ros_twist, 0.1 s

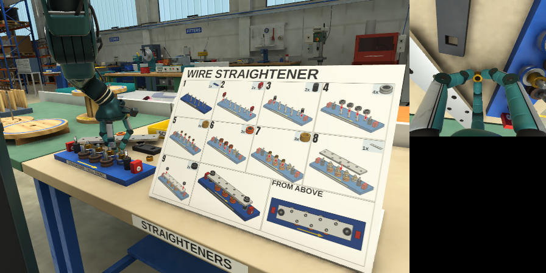R 113 460 16, 0 0 -100, -96 -29 0, 17, tips 0 -17 152, 14 8 152, -15 9 153. Base. Camera 134 -462 295, 28 92 -28, 95 -30 -5

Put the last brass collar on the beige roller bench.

twist: {linear: {x: 0.000, y: -0.001, z: 0.071}, angular: {x: 0.00, y: 0.00, z: 0.00}}
gripper: {position: 0.021}
thumb: {thumb_x: 0.000, thumb_y: 0.000, thumb_z: 0.000}
index: {index_x: 0.014, index_y: 0.002, index_z: 0.001}
middle: {middle_x: 0.000, middle_y: 0.000, middle_z: 0.000}
cmd_vel: {linear: {x: 0.000, y: 0.000}, angular: {z: 0.00}}
